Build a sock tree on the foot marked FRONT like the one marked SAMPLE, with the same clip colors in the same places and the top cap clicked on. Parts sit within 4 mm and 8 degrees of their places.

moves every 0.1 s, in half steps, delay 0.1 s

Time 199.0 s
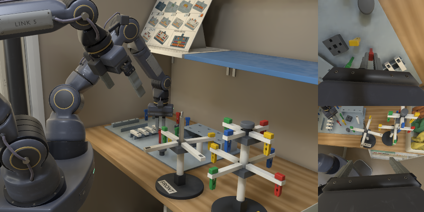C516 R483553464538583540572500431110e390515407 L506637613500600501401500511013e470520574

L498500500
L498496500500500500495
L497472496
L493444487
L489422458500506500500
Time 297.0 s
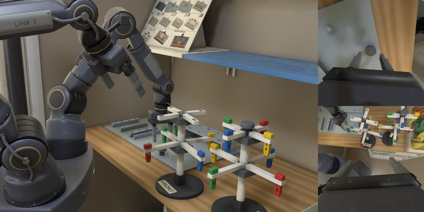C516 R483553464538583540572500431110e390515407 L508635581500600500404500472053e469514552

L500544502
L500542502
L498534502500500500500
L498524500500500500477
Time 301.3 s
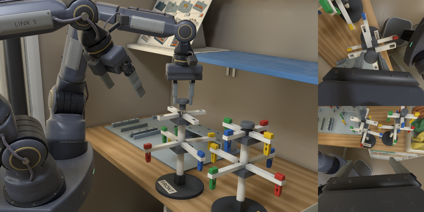C516 R483553464538583540572500431110e390515407 L524577518500600500401500489038e446506526

L498508502
L498508504
L498510502
L498510502
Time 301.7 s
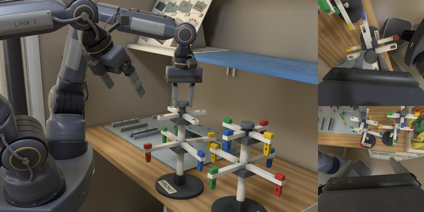C516 R483553464538583540572500431110e390515407 L524579518500600500401500489038e447506526

L498510502
L498510504
L498510504
L498508502
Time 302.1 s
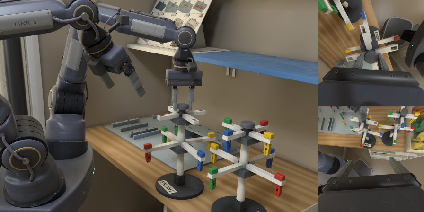C516 R483553464538583540572500431110e390515407 L524582518500600500401500489038e447506526

L498506502
L498498504
hold
hold
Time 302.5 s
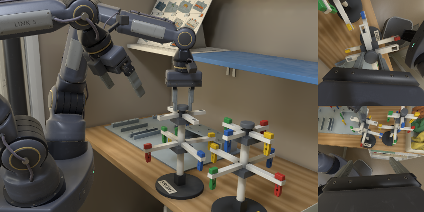C516 R483553464538583540572500431110e390515407 L524582518500600500401500489038e447506526

L498500502
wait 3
L498506502
L498512502
L498518504
L498524504
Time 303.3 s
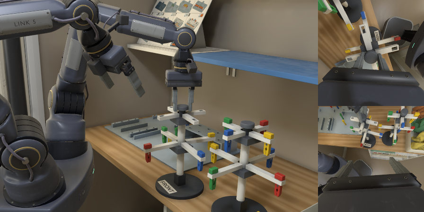C516 R483553464538583540572500431110e390515407 L524582518500600500401500489038e447506526

hold
hold
L498516504
L498510504
L498502504
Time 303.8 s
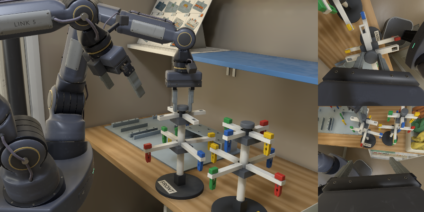C516 R483553464538583540572500431110e391515407 L524583518500600500401500489038e448506526

L498496504
hold
hold
hold
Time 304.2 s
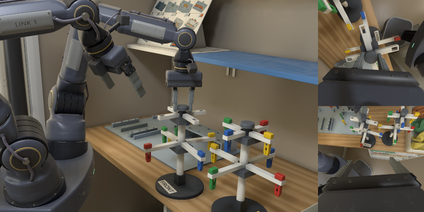C516 R483553464538583540572500431110e391515407 L524583518500600500401500489038e447506526

hold
L498498502
L498500502500500500510
hold
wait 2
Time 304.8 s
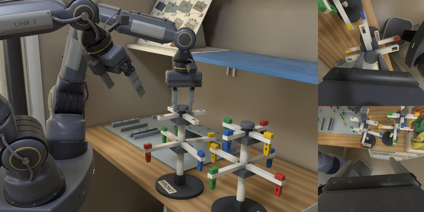C516 R483553464538583540572500431110e390515407 L524583518500600500401500489045e447506526

L498494504
L498470504
L497444506
L492438517
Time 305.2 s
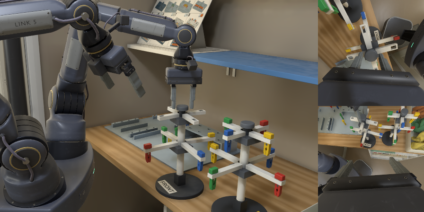C516 R483553464538583540572500431110e390515407 L524579518500600500401500489048e447506527

L484452532e484490518
L475486559e479488528
L470518583500500500497e477486542
L472548603500502500500e484488550
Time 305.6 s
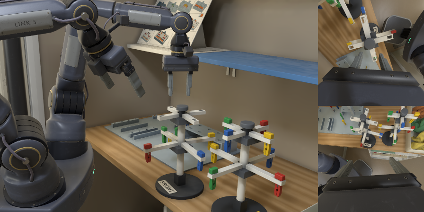C516 R483553464538583540572500431110e390515407 L520572527500600500401500489048e443504531

L475566610500504500500e496492548
L481578611500504500496e509498541
L487580609500506500492e522504535
L493582610500506500500e535508530
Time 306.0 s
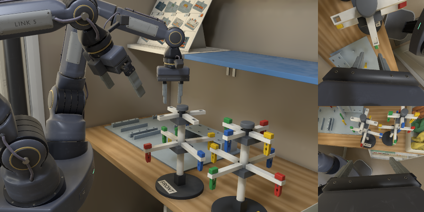C516 R483553464538583540572500431110e390515407 L516586549500600499400500491037e442502542

L497584612502508500500e547514530
L501582611502508498500e557518529
L503580611500506498500e565526530
L507578610500506500500
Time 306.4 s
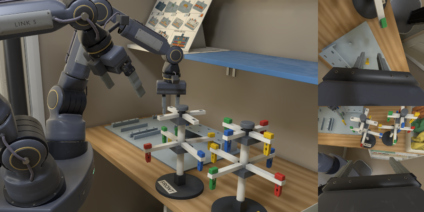C516 R483553464538583540572500431110e390515407 L516603572500600500400500497037e451504548

L509578610
L508572602500504498500
L504562589500502498500
L500546568
